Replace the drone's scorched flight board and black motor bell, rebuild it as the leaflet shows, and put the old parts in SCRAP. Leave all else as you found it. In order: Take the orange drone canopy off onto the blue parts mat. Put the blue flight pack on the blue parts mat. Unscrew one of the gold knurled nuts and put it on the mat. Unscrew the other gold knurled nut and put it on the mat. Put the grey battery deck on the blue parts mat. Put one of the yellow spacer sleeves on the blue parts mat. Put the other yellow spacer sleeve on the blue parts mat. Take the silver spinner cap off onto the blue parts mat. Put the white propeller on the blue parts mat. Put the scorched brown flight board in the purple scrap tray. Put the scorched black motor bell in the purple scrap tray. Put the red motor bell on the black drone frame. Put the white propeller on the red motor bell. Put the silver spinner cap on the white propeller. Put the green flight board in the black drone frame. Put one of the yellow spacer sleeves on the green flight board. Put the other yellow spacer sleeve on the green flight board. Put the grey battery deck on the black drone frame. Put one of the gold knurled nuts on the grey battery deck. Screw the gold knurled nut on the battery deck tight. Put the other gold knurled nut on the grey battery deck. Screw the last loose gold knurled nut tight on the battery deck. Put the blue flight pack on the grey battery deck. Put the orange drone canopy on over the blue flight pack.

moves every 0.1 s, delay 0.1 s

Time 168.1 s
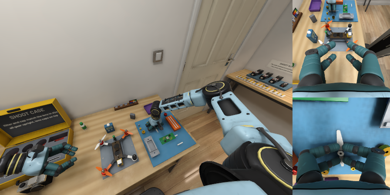C542 R518663350499600500409500459004t519490609i519509608m481510609r481491607e574562324 L423616286572562532541500409025t519521631i519479631m481479631r481521631e381562195

hold
hold
Rt500501499i500499500m500498499r500500501
Rt500493502i500507503m500506502r500492504
Rt500485504i500516505m500515504r500483506
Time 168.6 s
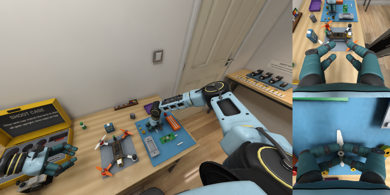C541 R518663350500600500409500459004t519490609i519510608m481511609r481491607e574562325 L423616287572562532541500409025t519521631i519479631m481479631r481521631e381562195

Rt500482504i500518504m500518504r500481506
Rt500485503m500515503r500485503
Rt500488502i500512502m500512502r500490502
Rt500491502i500509502m500509502r500492502
Rt500493502i500507502r500494502
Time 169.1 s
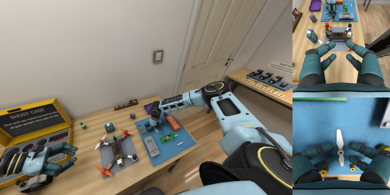C541 R518663350500600500409500459037t519473612i519526612m481527612r481474612e574562325 L423616287572562532541500409025t519521631i519479631m481479631r481521631e381562195

Rt500493502i500506502m500506501r500494502
Rm500506501
R502498499
R502490499i500506501
R497481496t500494501m500503500
R489472490t500499500i500501500m500500499r500500499
